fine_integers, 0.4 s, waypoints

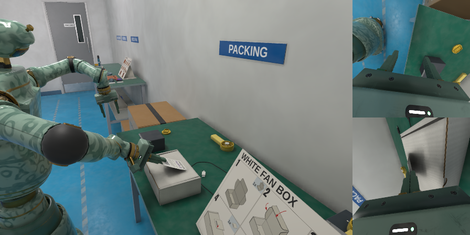R 582 -264 125, 87 -2 -50, -50 1 -87, 0. L 454 213 190, 13 0 -99, 99 -1 13, 66. Base. Camera 349 -971 605, 36 86 -37, 92 -40 -2
58171,-26413,12498,-15710,15986,-9302,0,45402,21294,18974,21637,21363,1415,6591,0,0,0

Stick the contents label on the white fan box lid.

57374,-26406,10334,-15657,16066,-9350,0,45381,21244,18916,21638,21365,1413,6591,-19,57,0
